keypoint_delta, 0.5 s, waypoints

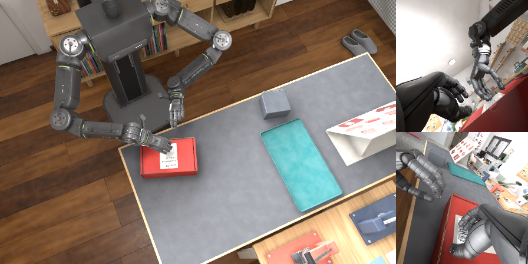R -120 1346 468, 5 98 17, 96 0 -28, 36, tips 12 15 104, 18 64 105, 3 64 105, -10 64 102, -23 66 92. L -71 1326 547, 4 47 -88, -2 88 47, 14, tips 13 -26 104, 20 -52 105, 5 -52 105, -8 -34 56, -18 -33 50. Base. Camera 1440, 2 93 36, 100 -3 0

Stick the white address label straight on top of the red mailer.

R497502506496500502504500499t500498500i500502500m501501500r500502500l500502500 L506495502499505503499497498t499502500i500498500m500498500r500500500l500500500 B500500500
